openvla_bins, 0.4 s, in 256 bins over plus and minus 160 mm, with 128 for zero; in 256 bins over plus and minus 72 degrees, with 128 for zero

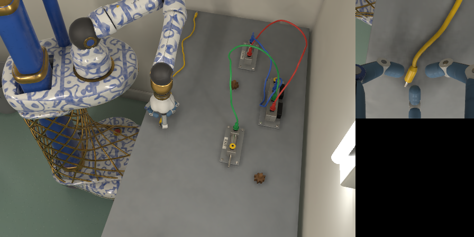R -56 2 1423, -1 58 82, 93 31 -20, 33, tips 0 -25 133, 21 12 132, -21 12 133. Base. Camera 1174, 0 -58 -82

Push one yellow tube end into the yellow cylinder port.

129 133 136 128 128 128 60 128 128 128 128 128 128 128 128 128 128 128 128
